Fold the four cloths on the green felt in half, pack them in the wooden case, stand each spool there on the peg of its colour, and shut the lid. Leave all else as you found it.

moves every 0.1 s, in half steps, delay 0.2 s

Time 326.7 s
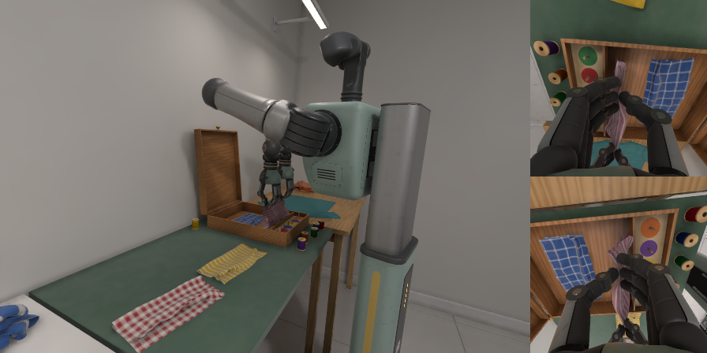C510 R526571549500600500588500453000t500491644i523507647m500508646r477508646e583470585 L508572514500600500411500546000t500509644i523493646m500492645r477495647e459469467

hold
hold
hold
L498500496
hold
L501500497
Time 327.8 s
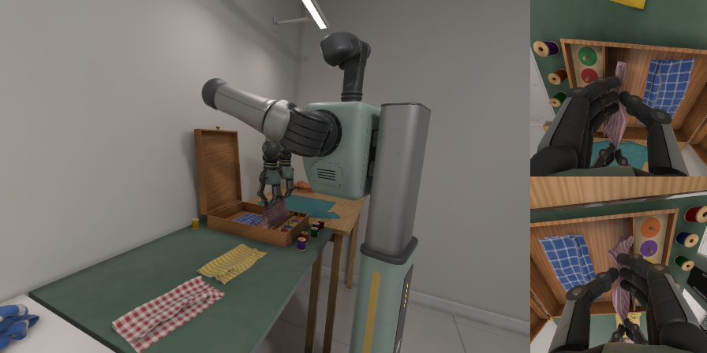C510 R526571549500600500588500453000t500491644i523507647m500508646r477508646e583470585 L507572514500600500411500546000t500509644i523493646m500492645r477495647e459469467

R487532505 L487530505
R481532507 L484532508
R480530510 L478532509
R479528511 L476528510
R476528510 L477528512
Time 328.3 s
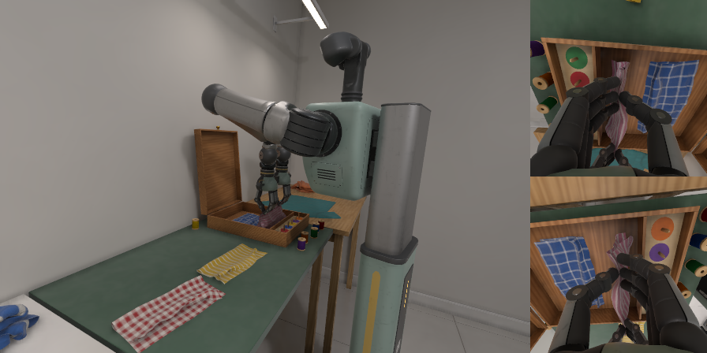C510 R523579551500600500588500453000t500491644i523507647m500508646r477508646e579475586 L504580516500600500411500546000t500509644i523493646m500492645r477495647e459473468

R474526511 L479528511
R477528512e478512496 L476528510
R479528511 L476528510
R478528509503500501500 L476528510
R476528510 L478528509
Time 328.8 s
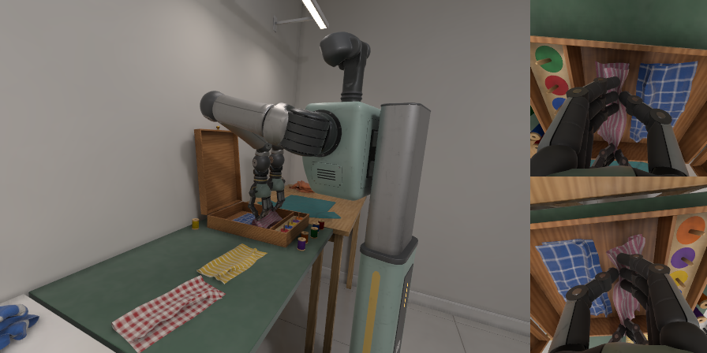C510 R516587555500600499588500453000t500491644i523507647m500508646r477508646e573479585 L497588519500600500411500546000t500509644i523493646m500492645r477495647e458479469

R476526510 L480528508
R482524509 L481524507
R486520507 L484520508
R491516505 L489516506
R493510504 L492510502
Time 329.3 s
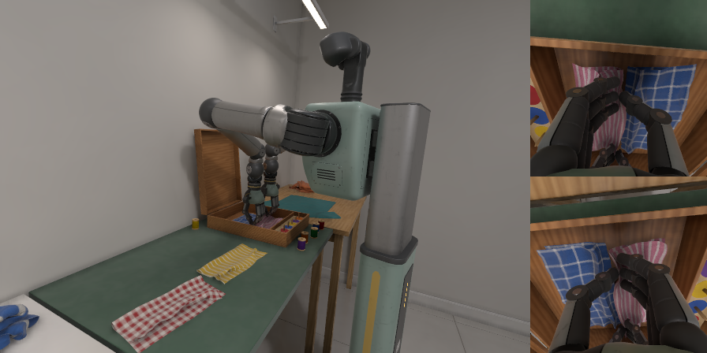C510 R510595558500600500588500453000t500491644i523507647m500508646r477508646e568484584 L491596522500600500411500546000t500509644i523493646m500492645r477495647e457484470

R496504500 L496504500
hold
hold
hold
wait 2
R503498496t500496501i500504500m500502501r500502500 L503498496t500503501i500497500m500497502r500495500
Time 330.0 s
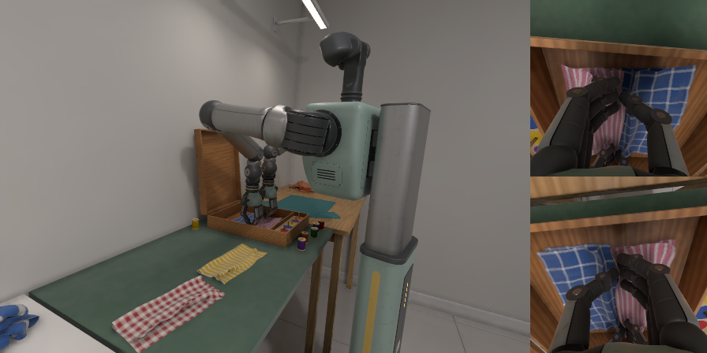C510 R508597559500600500588500453000t500491644i523507647m500508646r477508646e566486583 L490598523500600500411500546000t500509644i523493646m500492645r477495647e457486470

Rt500491501i500507500m500507501r500506500 Lt500507501i500493500m500493502r500491500
R503498496t500487501i500510500m500511501r500509500 L503498496t500512500i500490500m500488502r500489500
R504498495t500488500i500511500m500512500r500511500 L504498495t500512500i500489500m500488500r500488500
R504498495t500490500i500510500m500509500r500510500 L504498495t500510500i500490500m500490500r500489500
R504496495t500494500i500507500 L504498495
R504494495 L504494495m500497500
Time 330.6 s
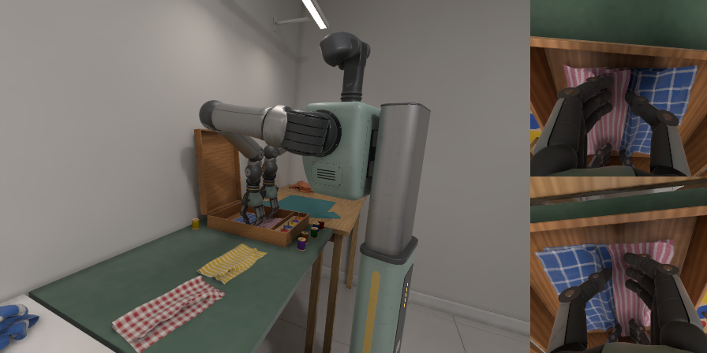C510 R509597558500600500588500453024t500478645i523519647m500520646r477520646e566486584 L490598523500600500411500547024t500521645i523481646m500480647r477481646e457486470

R504492495 L503490496
R503484496 L501484497
R502476499 L501478497
R500468500 L502468499e504476498
R499460498 L502462499
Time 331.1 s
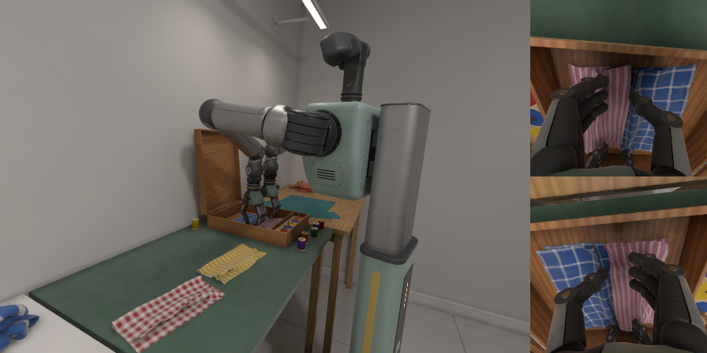C510 R510595558500600500588500453030t500475645i523523647m500523646r477523646e567485584 L491596522500600500411500546030t500525645i523477646m500477647r477477646e457485470

R502450495 L502452495
R502446490 L502446490
R503450485e503468494 L503448485
R503452480 L504454482
R505464479 L505466479
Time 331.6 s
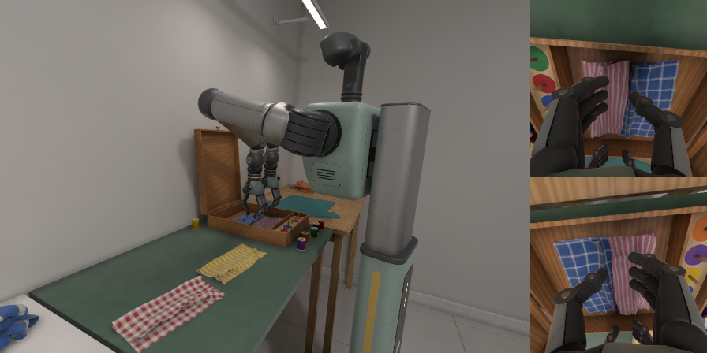C510 R510583557500600500588500453030t500475645i523523647m500523646r477523646e570479584 L491584521500600500411500546030t500525645i523477646m500477647r477477646e457477467

R506474481 L504474482
R503488489 L503488489
L502496495
hold
hold
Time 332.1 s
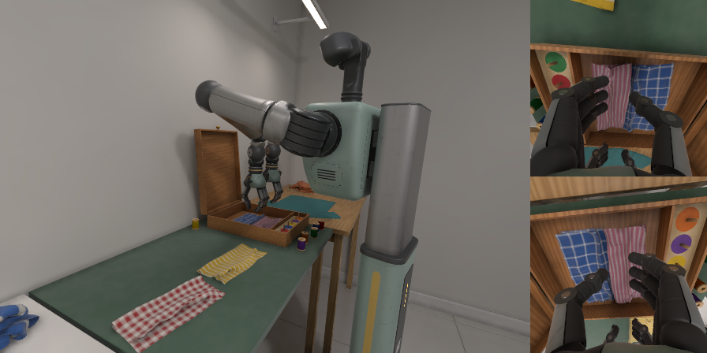C510 R511576553500600501588500453030t500475645i523523647m500523646r477523646e571473583 L492577518500600500411500546030t500525645i523477646m500477647r477477646e455472463

B500500501
B500503509
B499507523
R499498494 B498511539
B497515553
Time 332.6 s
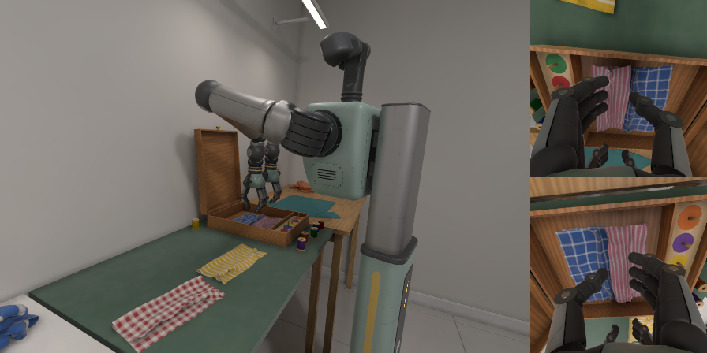C510 R509576552500600500589500455030t500475645i523523647m500523646r477523646e569473582 L491577516500600500411500545030t500525645i523477646m500477647r477477646e455472461

B497518563
B497519566
B497520567
B497519565
B497516555
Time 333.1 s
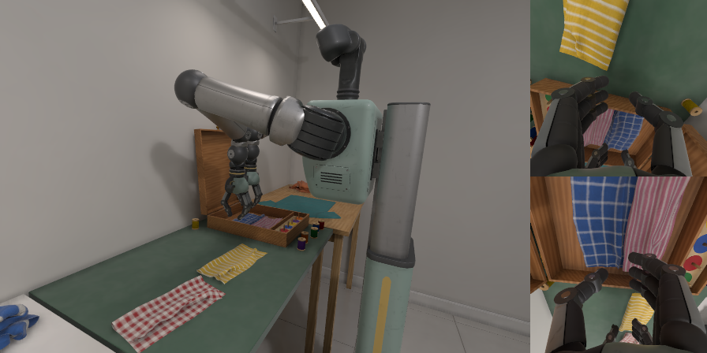C510 R483576526500600501597500476030t500475645i523523647m500523646r477523646e539473571 L473577487500600500403500524030t500525645i523477646m500477647r477477646e451472429

B498513545
B499508530
B499503514
hold
hold
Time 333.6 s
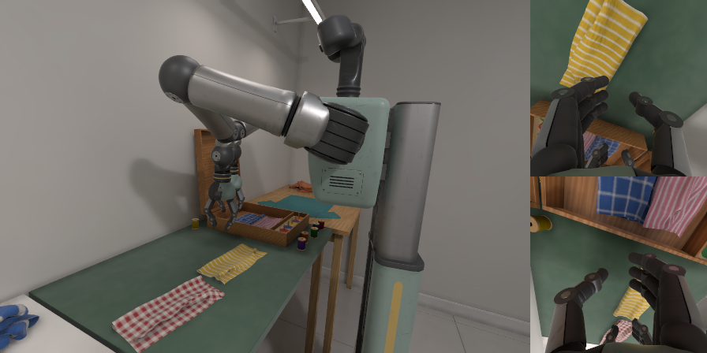C510 R468576502500600501600500492030t500475645i523523647m500523646r477523646e512473554 L465577462500600501400500507030t500525645i523477646m500477647r477477646e453472398

hold
hold
hold
R507500483500506500500t500497500i500503500m500503500r500503500 L496500484500506500500t500503500i500497500m500497500r500497500
R511502469500512500500 L492504472500512500500
